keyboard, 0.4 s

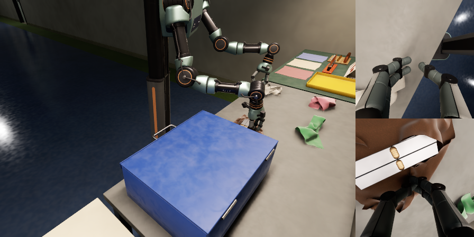R 400 609 873, 24 96 17, 77 -29 57, 0, tips 0 -3 146, 12 -3 145, -12 4 147. L 517 542 1261, -29 94 -18, -93 -23 27, 15, tips 0 16 146, 12 -15 147, -12 -16 147. Base. Camera 1458, 0 54 84, 100 0 0

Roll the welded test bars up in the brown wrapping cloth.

R> d3 r24 k2 e13 thumb 0 -1 1
